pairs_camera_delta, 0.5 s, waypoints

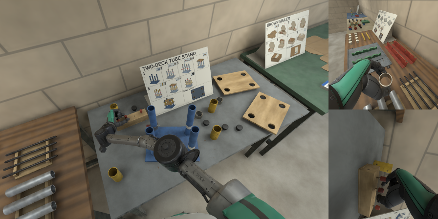R -219 42 863, 61 -18 77, -71 -54 44, 16, tips 15 25 124, 15 69 126, 6 43 75, -9 40 66, -21 39 60. L -613 265 468, -7 8 99, 94 -32 9, 36, tips 15 -20 124, 24 -72 125, 6 -71 125, -10 -43 56, -22 -42 51. Base. Camera 770, -4 -61 -79

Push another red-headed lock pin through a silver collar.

R: position x=+0 y=+0 z=+0 grip=-12 thumb thumb_x=+0 thumb_y=+7 thumb_z=+0 index index_x=+1 index_y=-11 index_z=+0 middle middle_x=+0 middle_y=+0 middle_z=+0 ring ring_x=+0 ring_y=+0 ring_z=-1 little little_x=+0 little_y=+0 little_z=-1 | L: position x=+0 y=+0 z=+0 grip=-15 thumb thumb_x=+0 thumb_y=-15 thumb_z=-3 index index_x=-1 index_y=+7 index_z=-1 middle middle_x=+0 middle_y=+8 middle_z=-3 ring ring_x=+0 ring_y=+0 ring_z=+0 little little_x=+0 little_y=+0 little_z=+0 | base forward=+0 left=+0 turn_left=+0.0
